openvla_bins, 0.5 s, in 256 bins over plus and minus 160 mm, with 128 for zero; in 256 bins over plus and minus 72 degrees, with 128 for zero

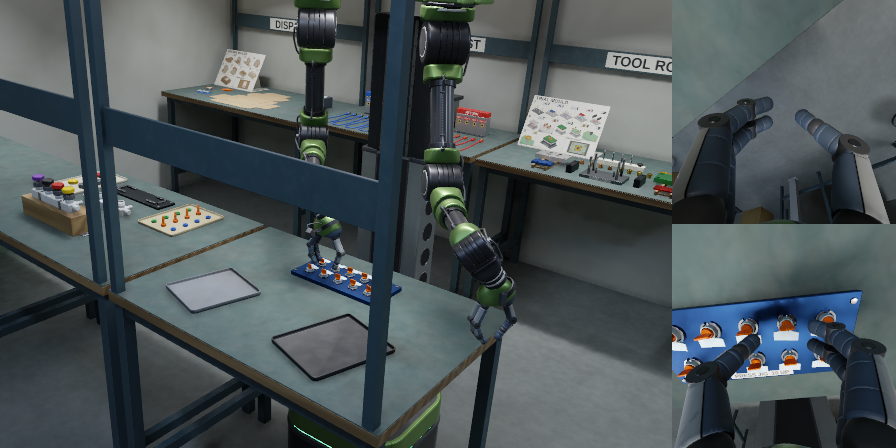R -32 113 1976, -6 92 38, -78 -28 56, 52, tips 0 -35 146, 12 34 147, -12 33 147. L 372 268 1570, -4 93 37, 98 -3 20, 24, tips 0 21 145, 12 -20 147, -12 -20 146. Base. Camera 1727, 4 -93 -37

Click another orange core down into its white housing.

130 141 132 128 128 128 105 128 128 128 128 128 128 128 128 128 128 128 128 128 128 128 48 128 128 128 128 128 128 128 128 128 128 128 128
